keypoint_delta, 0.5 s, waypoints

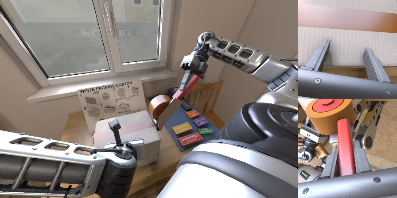R 149 221 346, -39 73 -56, 76 60 25, 22. L -78 373 204, -10 72 68, 99 0 14, 60. Base. Head -42 38. Camera 602, 0 62 79, 100 0 0

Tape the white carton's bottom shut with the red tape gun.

R541491514506505503472482492 L500504500506501499497502499 B500500500
